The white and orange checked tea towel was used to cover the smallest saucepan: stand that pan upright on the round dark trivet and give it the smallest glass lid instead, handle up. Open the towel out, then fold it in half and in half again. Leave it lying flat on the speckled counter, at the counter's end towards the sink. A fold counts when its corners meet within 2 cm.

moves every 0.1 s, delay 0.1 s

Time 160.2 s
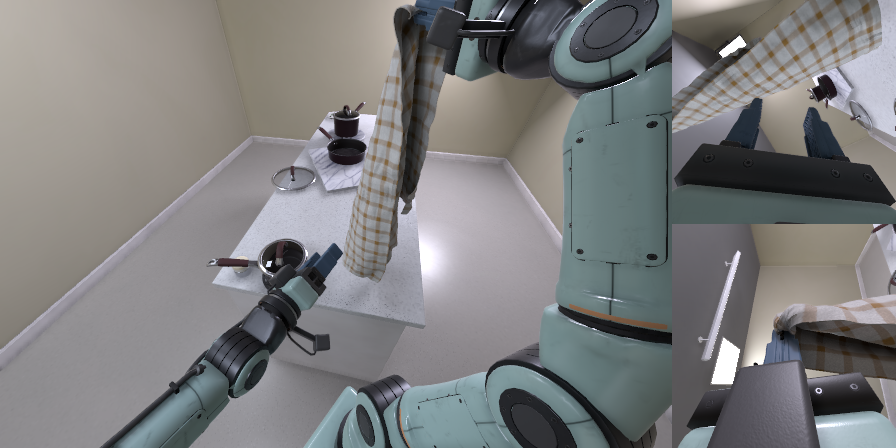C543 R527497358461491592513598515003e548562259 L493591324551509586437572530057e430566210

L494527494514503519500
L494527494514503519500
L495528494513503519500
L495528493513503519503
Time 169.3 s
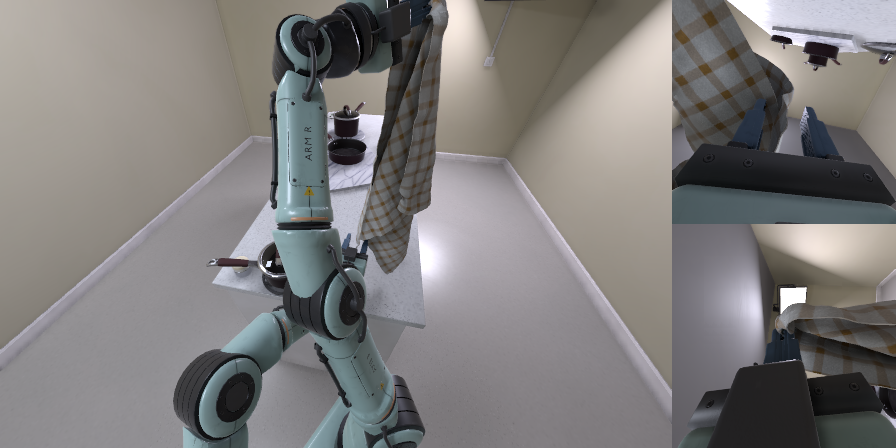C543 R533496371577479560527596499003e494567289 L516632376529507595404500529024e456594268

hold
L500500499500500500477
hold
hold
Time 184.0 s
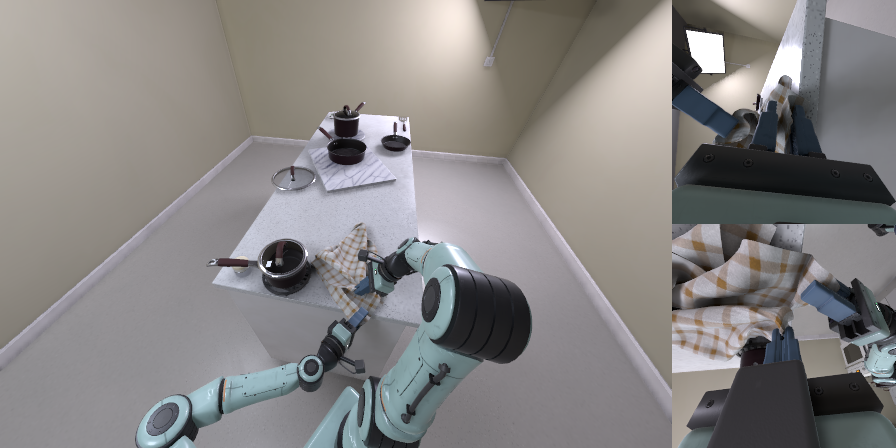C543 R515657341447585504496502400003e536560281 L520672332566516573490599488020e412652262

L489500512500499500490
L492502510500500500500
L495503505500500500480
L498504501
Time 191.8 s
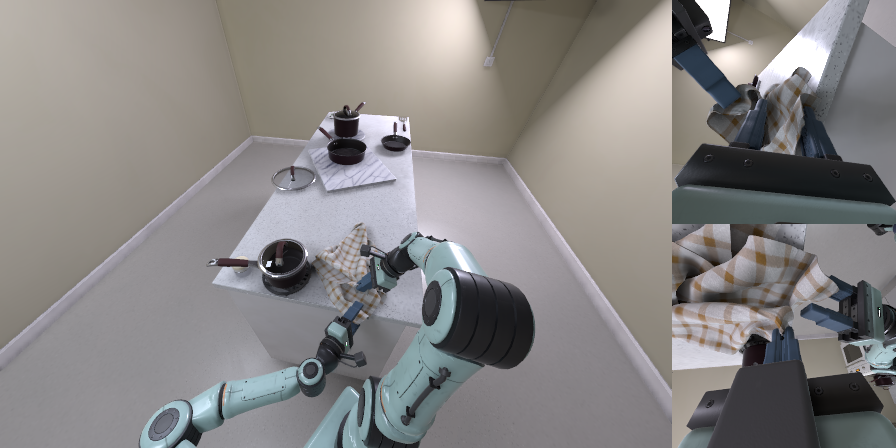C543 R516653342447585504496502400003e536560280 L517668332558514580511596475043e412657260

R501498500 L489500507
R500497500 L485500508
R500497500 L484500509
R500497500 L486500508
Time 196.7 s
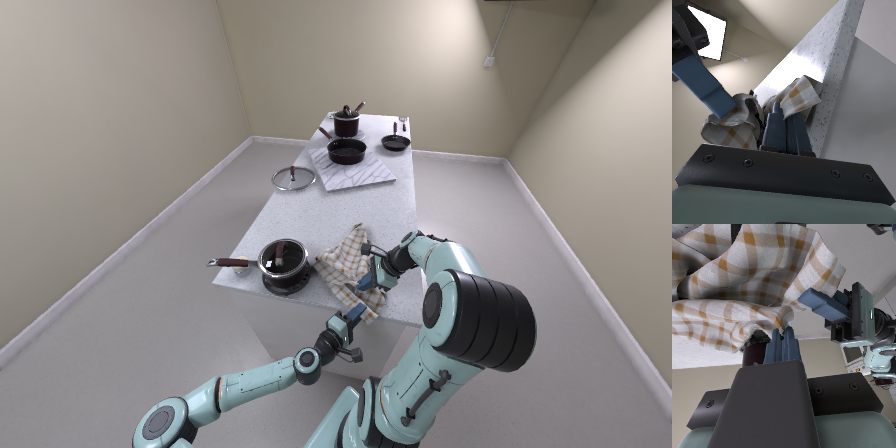C543 R516652342447585504496502400003e536560279 L519667333568514572508596473006e411652261

hold
hold
hold
hold
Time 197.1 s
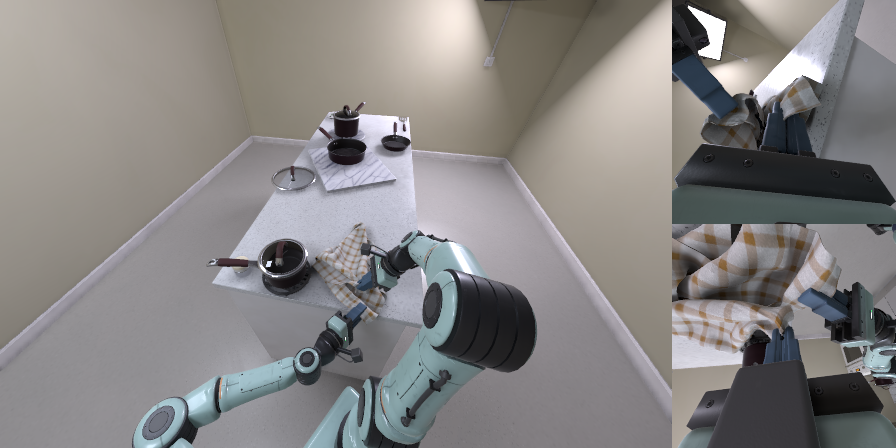C543 R516652342447585504496502400003e536560279 L519667333568514572508596473006e411652261

hold
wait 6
R502499496500499500500
R505498490500496500500
R510497480500492499500
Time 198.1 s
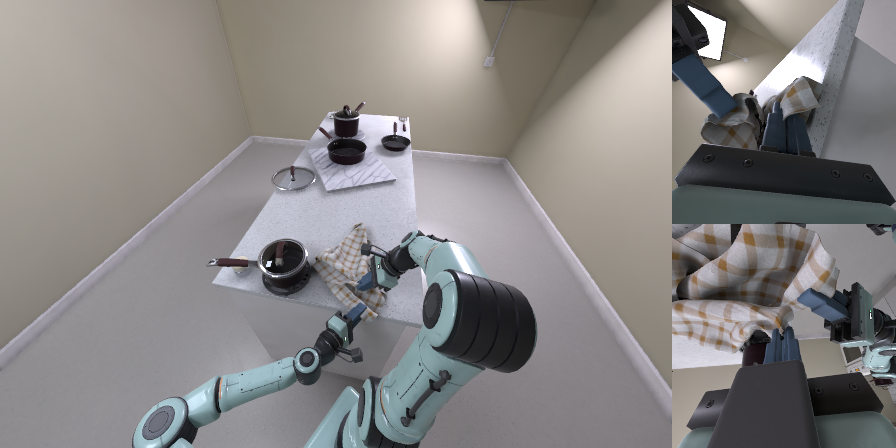C543 R517652341447585503497502400003e536560278 L519667333568514572508596473006e411652261

R514497471500489498500
R518498463500488497500
R519501458500489498500
R519505459
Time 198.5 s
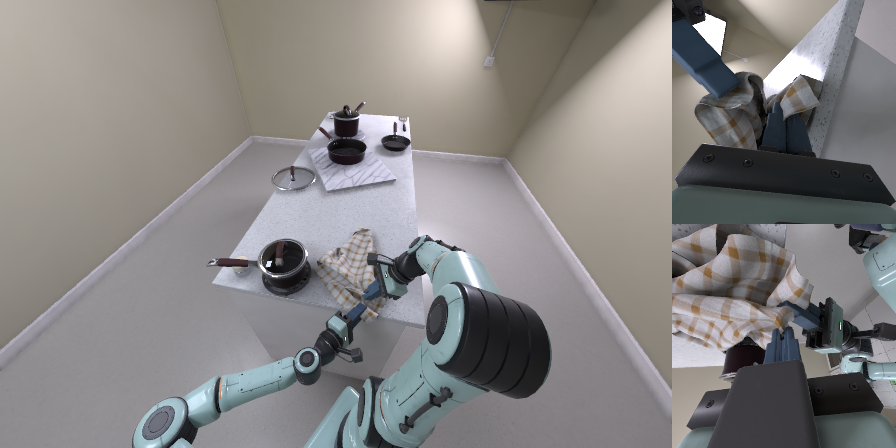C543 R522651330449586497510502401003e535559272 L519667333568514572508596473006e411652261

R516509465
R509513477499499499500
R502515490
R496515502
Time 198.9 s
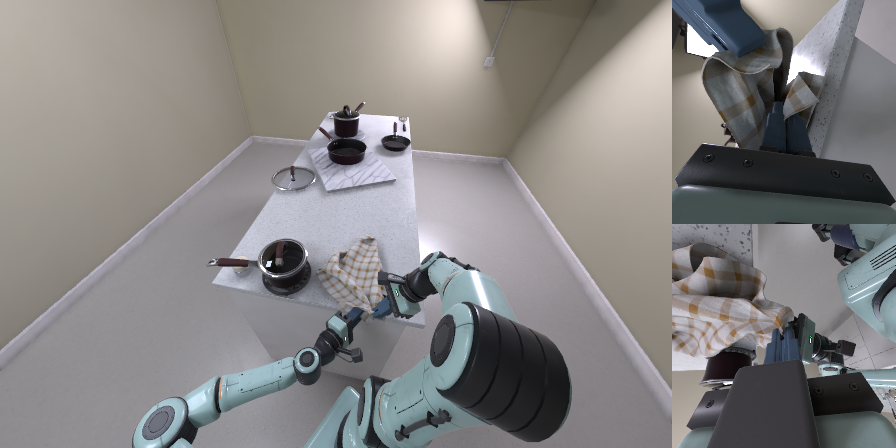C543 R526654321450586495513502401003e534559267 L519667333568514572508596473006e411652261

R492514510
R490510513
R489506514
R490503513
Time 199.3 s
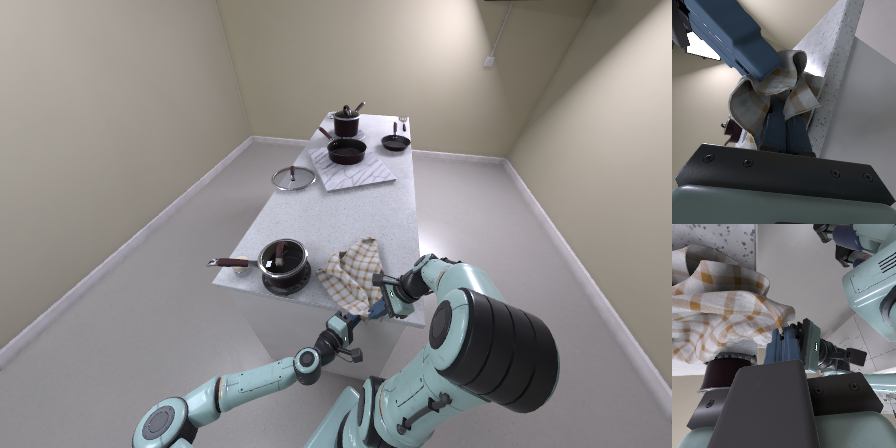C543 R523659324450587494513501401003e535559273 L519667333568514572508596473006e411652261

R491502511
R494501507
hold
hold
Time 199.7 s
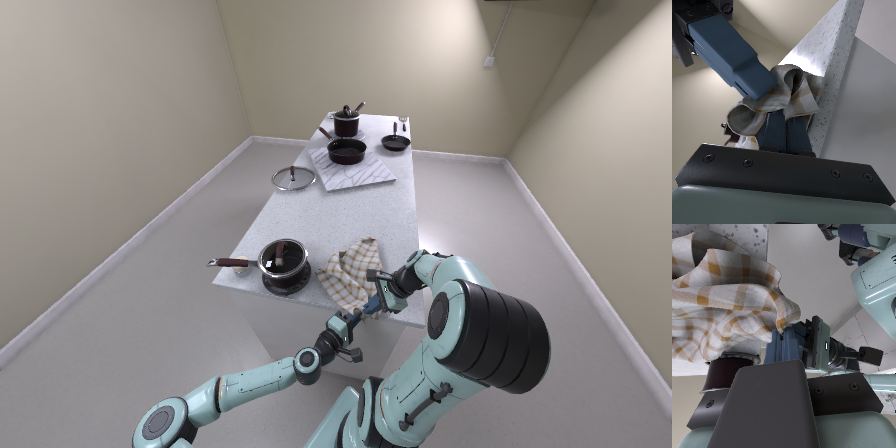C543 R521659327450587495513501401003e536560275 L519667333568514572508596473006e411652261

hold
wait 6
R500500499500500500508
R500500499500500500519
R500500498
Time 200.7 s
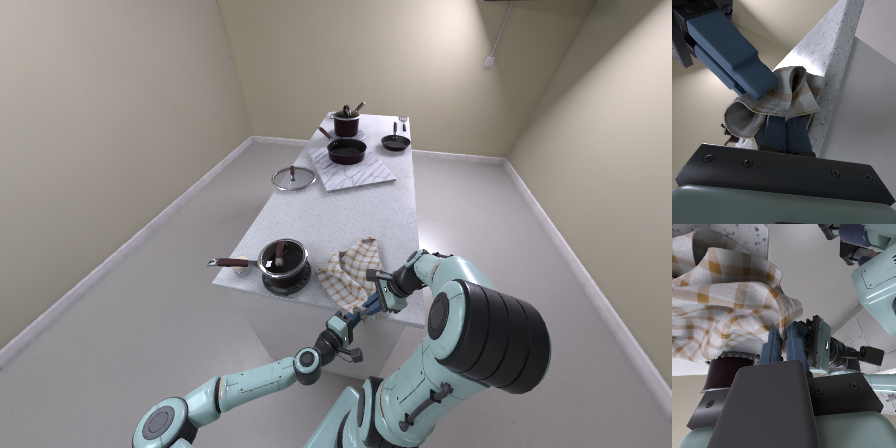C543 R521659327450587495513501401022e536559275 L519667333568514572508596473006e411652261

R500500497
hold
hold
hold
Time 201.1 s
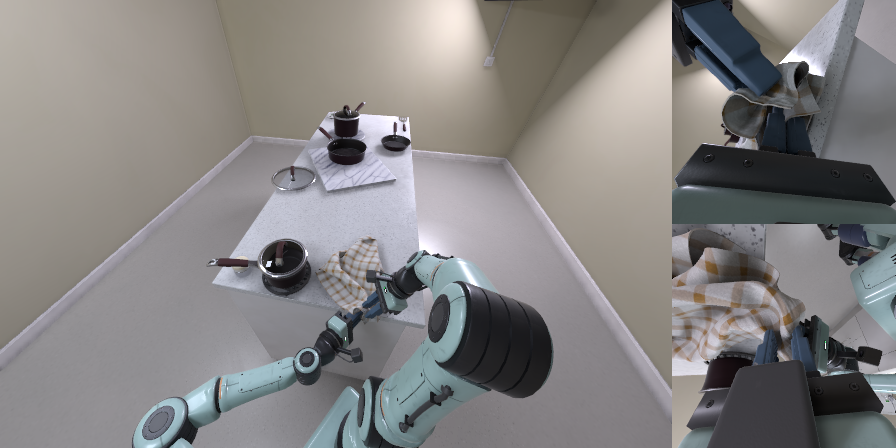C543 R521659326450587495513501401022e536559274 L519667333568514572508596473006e411652261

R501499500500500500503
R504495501
R507488501500500500505
R511481501
R514475501
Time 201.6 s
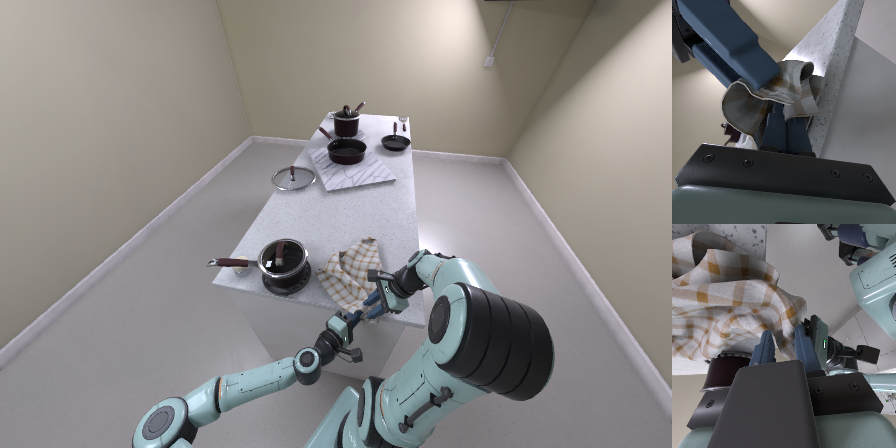C543 R522657326450587495513501401028e535559272 L519667333568514572508596473006e411652261

R514476501
R512480502
R507488501
hold
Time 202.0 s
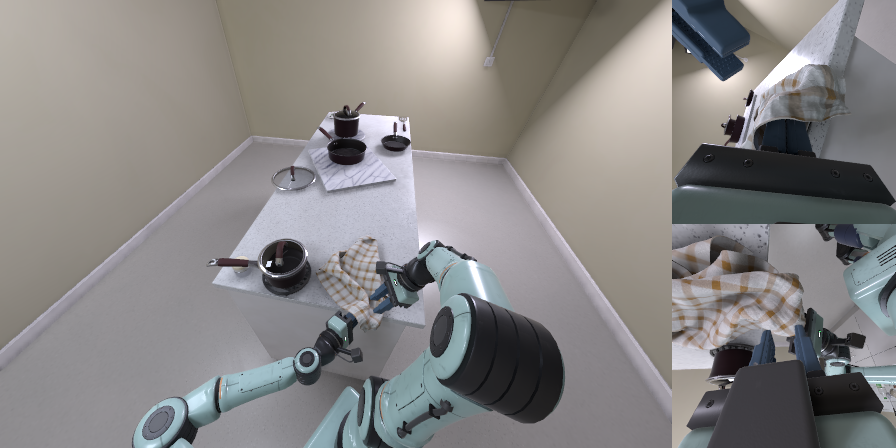C543 R526649327450587495513501401028e535559269 L519667333568514572508596473006e411652261

hold
hold
hold
hold
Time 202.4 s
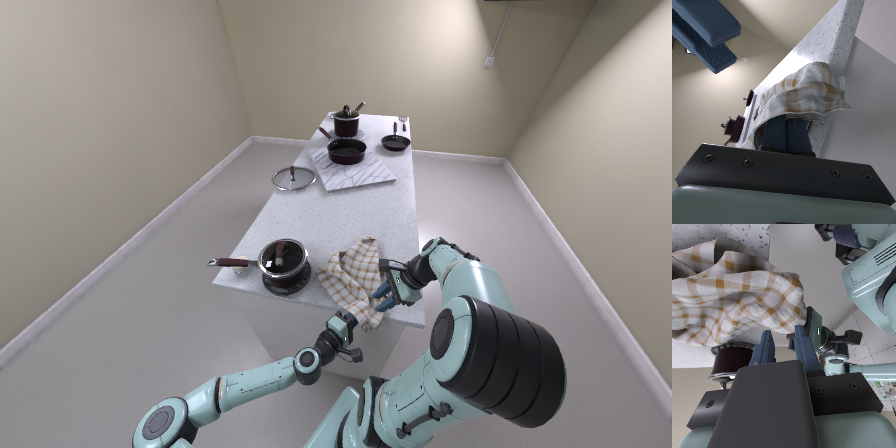C543 R527648327450587495513501401028e535559269 L519667333568514572508596473006e411652261

hold
R499501502502495499503
R498501505504490498500
R496502507507485496500
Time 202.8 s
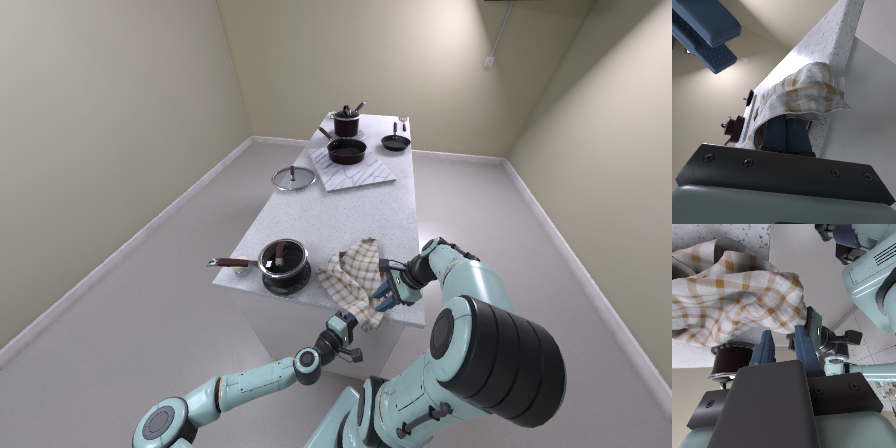C543 R527648327451587494515502401031e535559270 L519667333568514572508596473006e411652261

R495503509508482495500
R495504509509480495500
R495504510509478495503
R495503510510478495500
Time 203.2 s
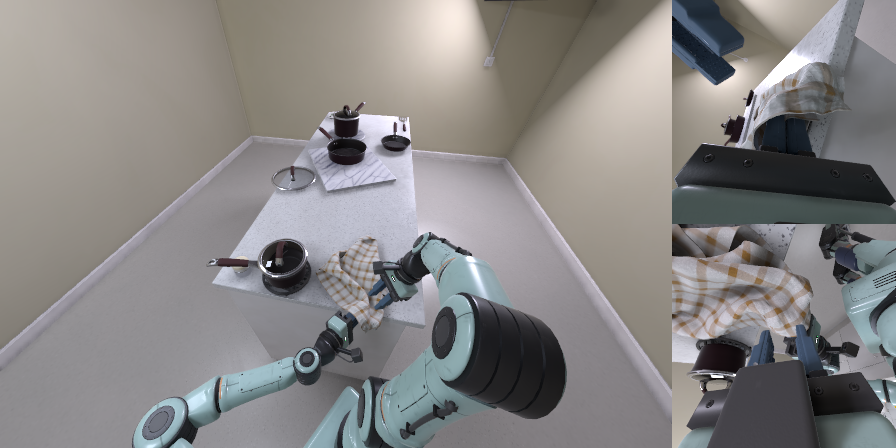C543 R525649330457590493536510407034e536559271 L519667333568514572508596473006e411652261

R495503511510478494500
R495503510510479494500
R495504510509479494500
R495504510509479495500
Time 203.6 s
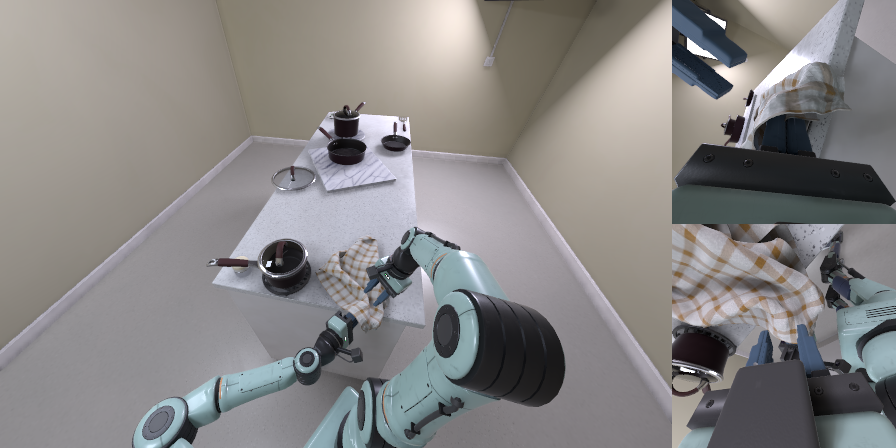C543 R524650333464593493557516419034e537559272 L519667333568514572508596473006e411652261

R495504510509479494504
R495503510509479494500
R495503510510479494500
R495503510509479495500
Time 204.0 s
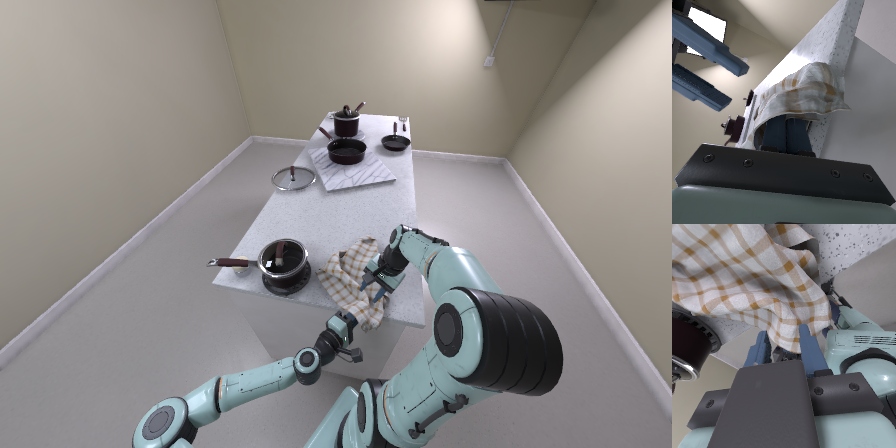C543 R522652337473596495578519441038e537560274 L519667333568514572508596473006e411652261

R495504510509479495500
R495504510509478495500
R495503511510478494503
R495503510510479494500
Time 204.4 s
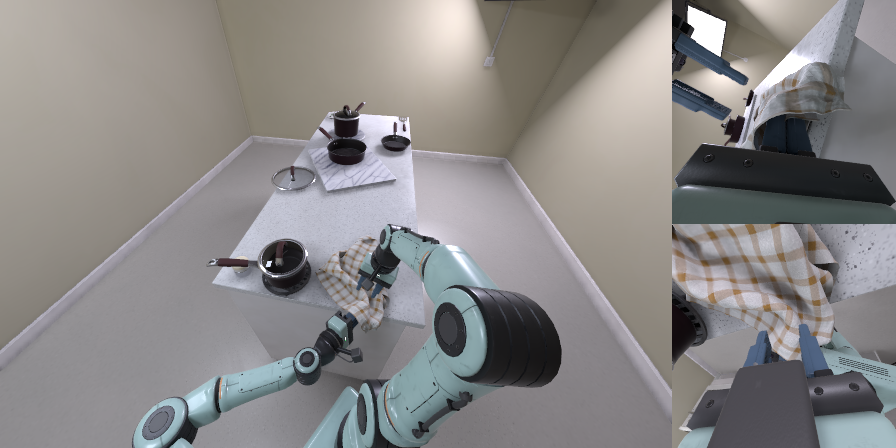C543 R520653340479598499590519461038e538560275 L519667333568514572508596473006e411652261

R495503510510479494500
R495504510509479495500
R495504510509479495503
R495506509509479495500
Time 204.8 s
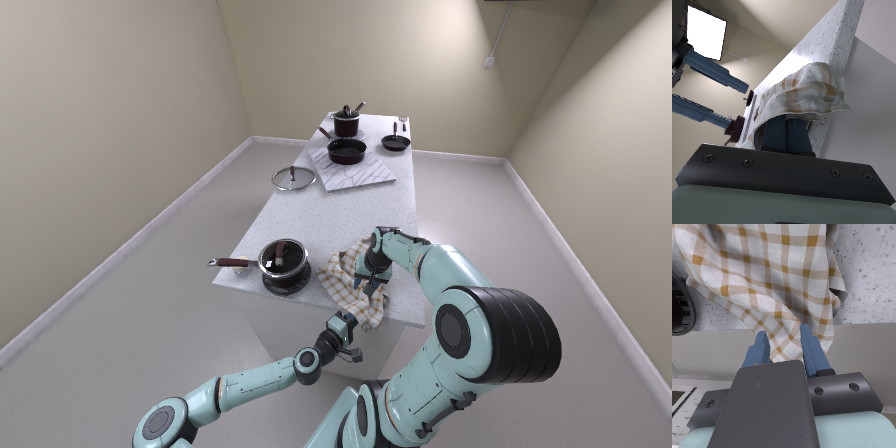C543 R518654344486599507598515491044e539560275 L519667333568514572508596473006e411652261

R496510509508481495500
R497520506506486496500
R498529504
R499532501502497499500
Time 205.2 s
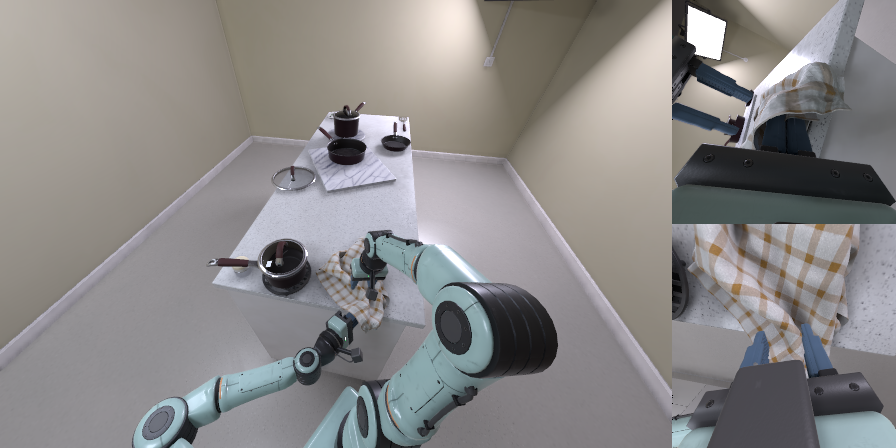C543 R517657347489599512599510511044e539560277 L519667333568514572508596473006e411652261

R501529501
R501518500
hold
R500502500
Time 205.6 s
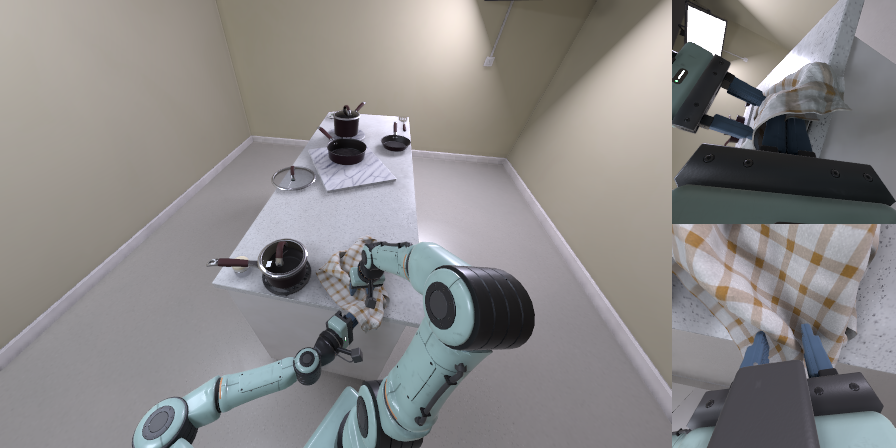C543 R517668347489598514599509514044e538561283 L519667333568514572508596473006e411652261

R500500500500500500478
hold
hold
hold
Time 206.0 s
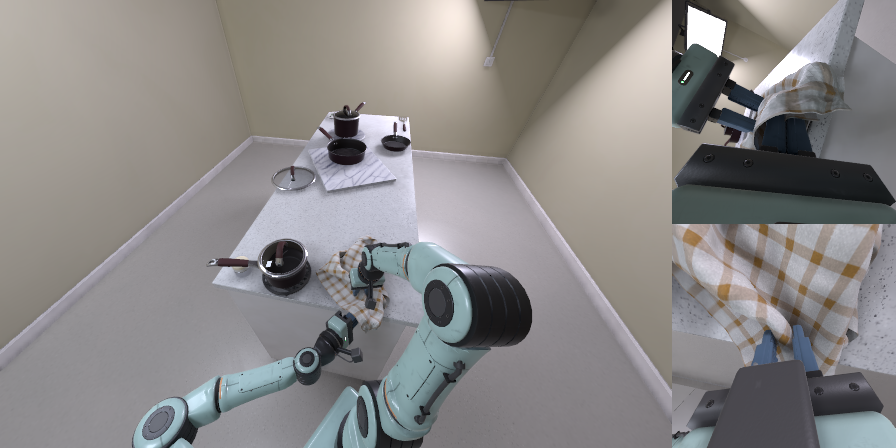C543 R517668347489598514599509514022e538561283 L519667333568514572508596473006e411652261

hold
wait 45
R500500500500500500490
R500500500500500500490
R500500500500500500494
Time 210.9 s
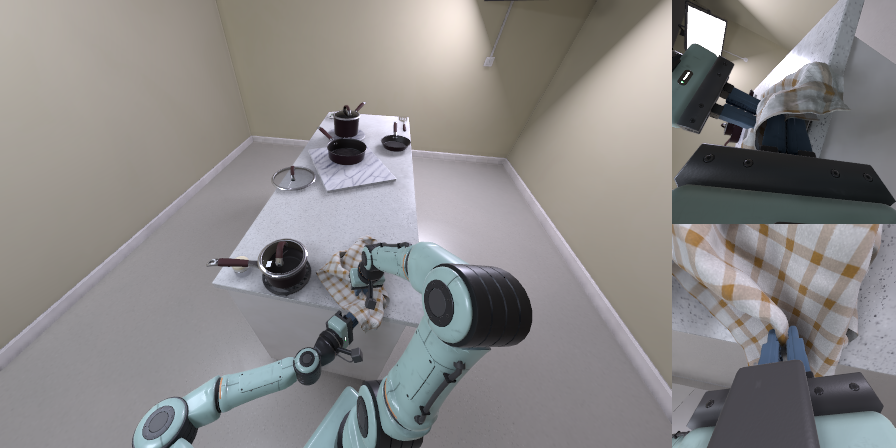C543 R517668347489598514599509514012e538561283 L519667333568514572508596473006e411652261

R500500500500500500494
R500500500500500500495
hold
hold
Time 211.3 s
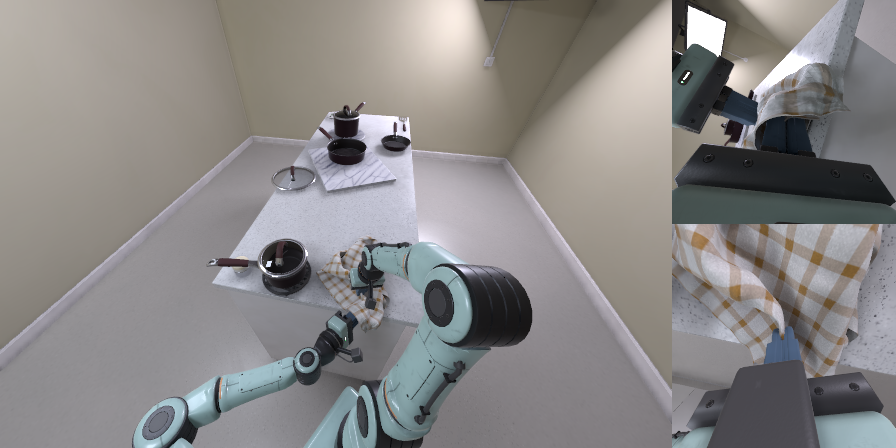C543 R517668347489598514599509514002e538561283 L519667333568514572508596473006e411652261

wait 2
R498499503 L500499500499499498500
R497497507 L501498500497499496500
R495495512 L501497500494498494500
R494493516 L501496500493498492500
R493492518 L501495499492497491500
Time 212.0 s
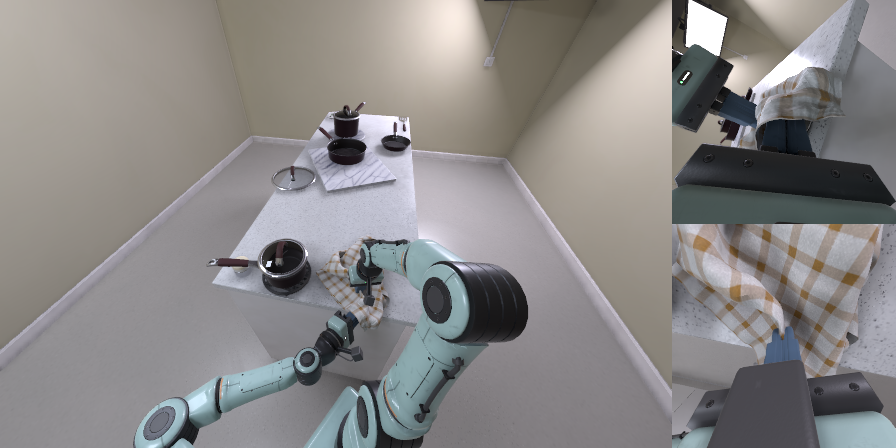C543 R516666350489598514599509514002e538562285 L520666333567514573514594468006e411653261

R493491519 L501495499491497490500
R494492516 L501495499492497491500
R495494513 L501497499494498493500e501508499
L500498500497499496500
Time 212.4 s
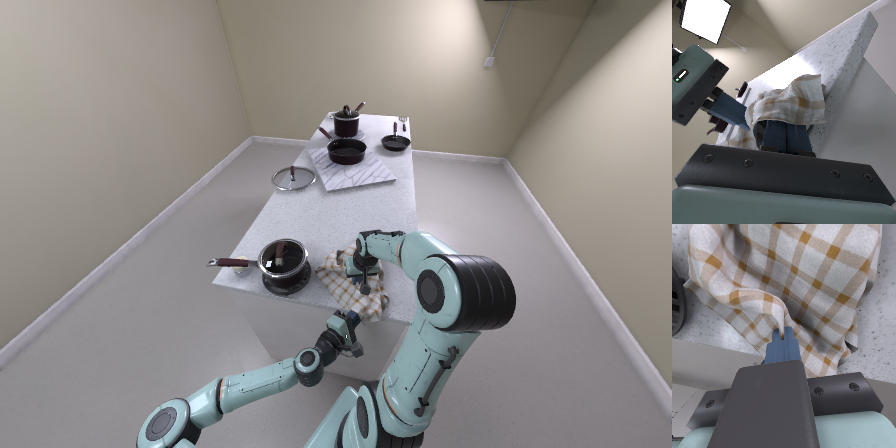C543 R514663356489598514599509514002e537562289 L520665333566514574525588460006e412656261

L500499500
hold
hold
hold
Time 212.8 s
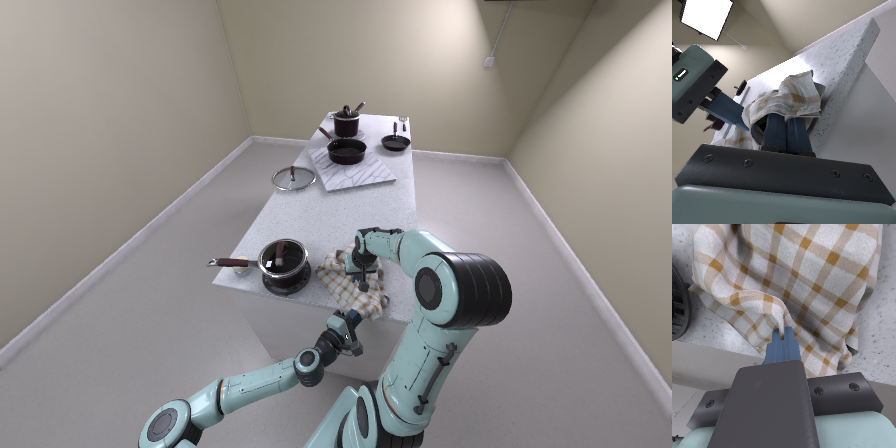C543 R513663357489598514599509514002e537563289 L520665333566514574527587459006e412657261

hold
hold
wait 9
R500500500500500500528
hold
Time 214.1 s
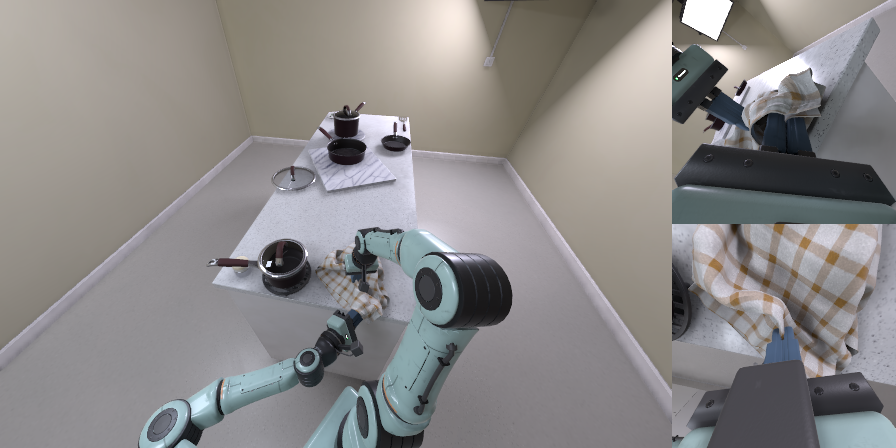C543 R513663357489598514599509514020e537563289 L520665333566514574527587459006e412657261

hold
hold
hold
hold
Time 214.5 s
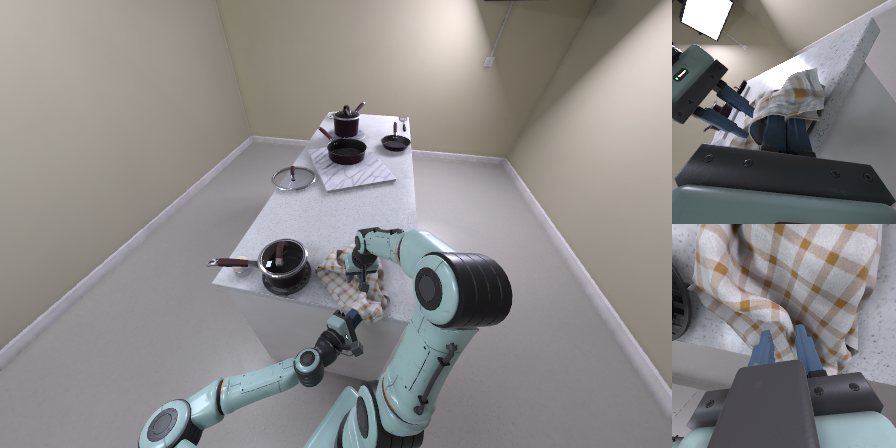C543 R513663357489598514599509514030e537563289 L520665333566514574527587459006e412657261

R500498500
R501492500
R503483500
R506471498500500501500
R511465494501500504504
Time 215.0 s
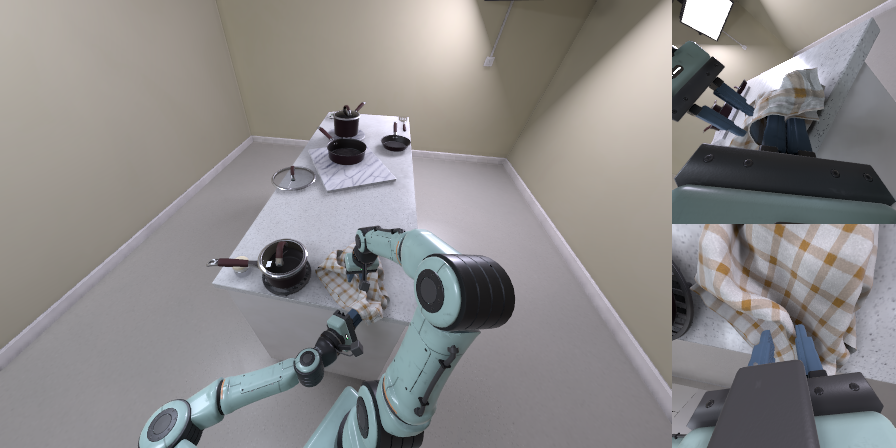C543 R514660357489598514599509514030e537562286 L520665333566514574527587459006e412657261

R517469487504500510500
R523478480506500515506e511496455
R527488474508501519500e516499453
R530492472509501521503
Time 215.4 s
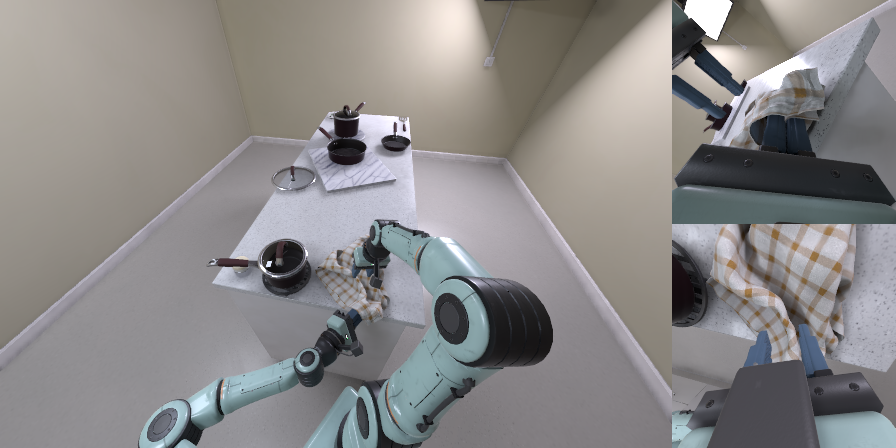C543 R519651353481597517597517515038e540561276 L520665333566514574527587459006e412657261

R530494472509501522500
R530494472510500522504
R530495472509500522500
R530495471509500522504
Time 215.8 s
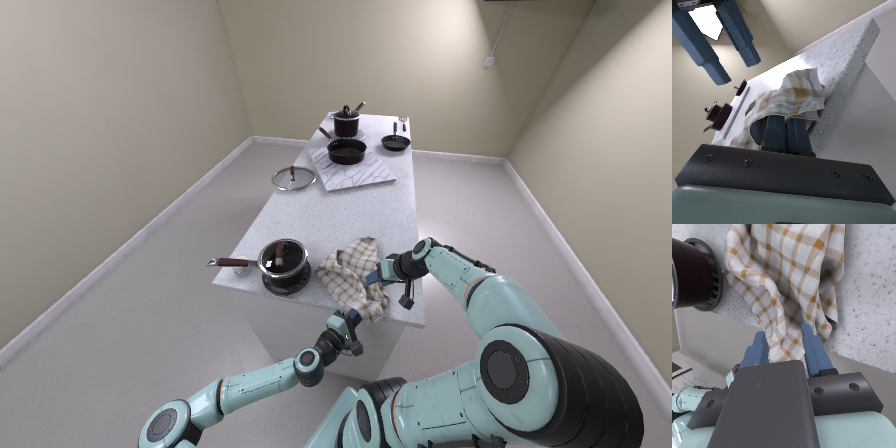C543 R530648342455584529589542517045e551563258 L520664333566514574527587459006e412656261

R530496471508500522500
R526498473507501522503
R520502475503502522500
R512507477499502522500
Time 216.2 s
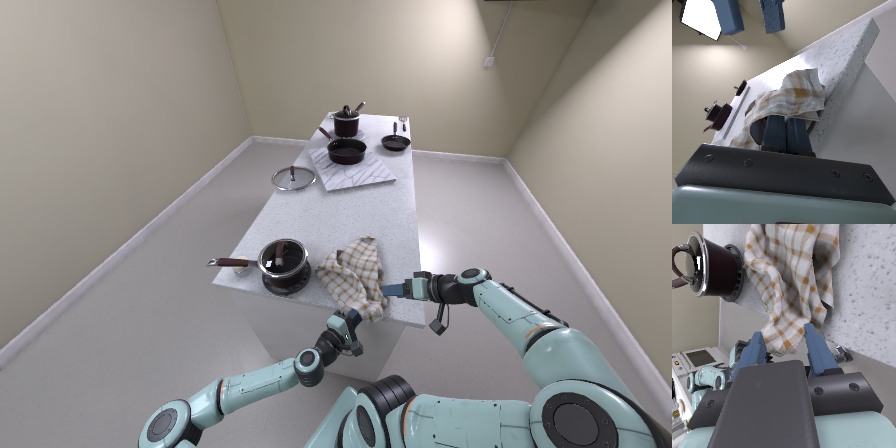C543 R540646333435566537576562522052e562570248 L520664333566514574527587459006e412656261

R504512480494502522500
R498516483491501522505
R495518485489501521500
R494518485489501521500
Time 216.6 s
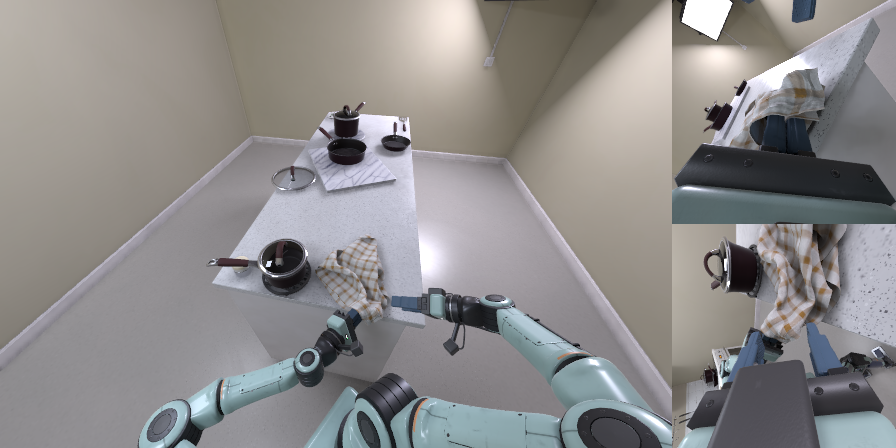C543 R541650326420549535557581516057e571576249 L520664333566514574527587459006e412656261

R494517485489502521500
R494517485489502521504
R494517485489502521500
R494517486490501519500
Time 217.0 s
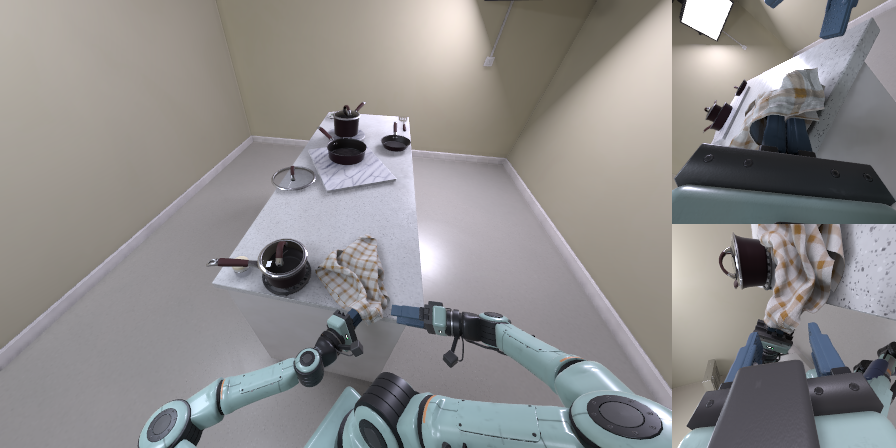C543 R539656321411532532535594504061e582585251 L520664333566514574527587459006e412656261

R495513488492501515500
R496510492494500511500
hold
hold
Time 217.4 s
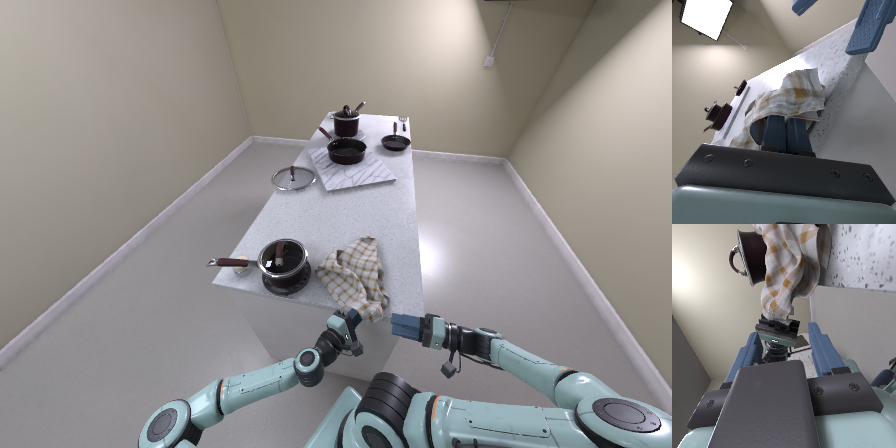C543 R538661317407518531517598495061e588593252 L520664333566514574527587459006e412656261

hold
R500500499
hold
R499500500500500500506
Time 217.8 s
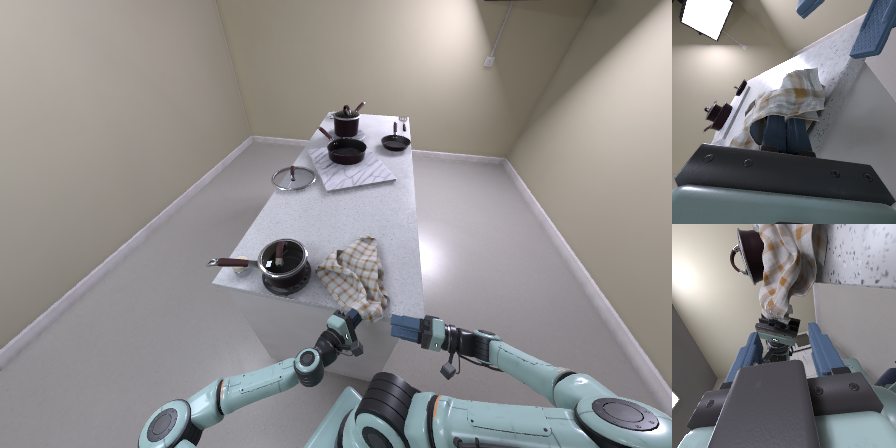C543 R537661317406517531517598495061e588593252 L520664333566514574527587459006e412656261

R495500503500501500500e499497502
R489501507500502500510e500498504
R480501511500504500500e501501505
R473502514500505500500e503503504
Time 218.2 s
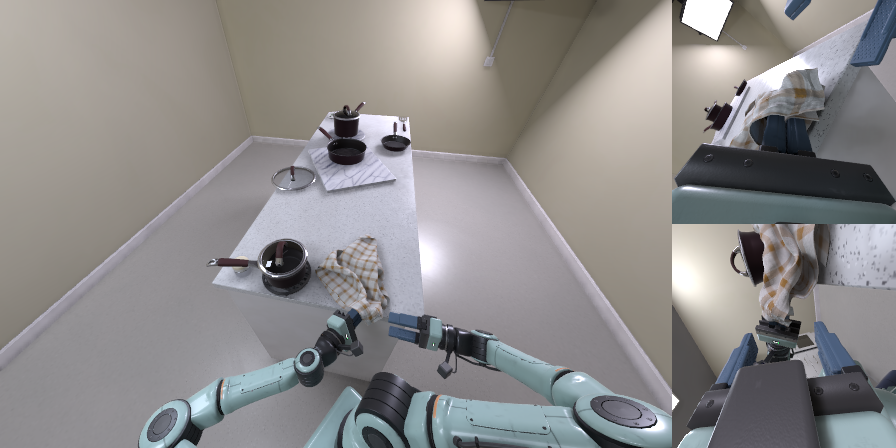C543 R534661319407517532516598494076e588593253 L520664333566514574527587460006e412657261

R470501514
R470499512
R471498511
R472498510
